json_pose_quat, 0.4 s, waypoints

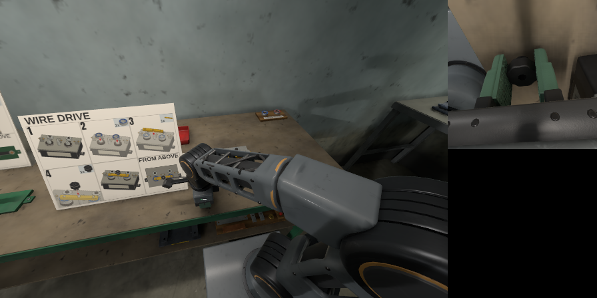R 276 164 18, -1 1 -100, 100 -1 -1, 29. Base. Camera 21 150 483, 71 -14 -69, -20 -98 0
{"arm": {"position": [0.276, 0.164, 0.018], "rotation": [0.004, -0.710, -0.704, 0.000], "gripper": 0.029}, "base": [0.000, 0.000, 0.000]}

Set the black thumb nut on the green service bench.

{"arm": {"position": [0.276, 0.164, 0.017], "rotation": [0.004, -0.710, -0.705, -0.001], "gripper": 0.044}}
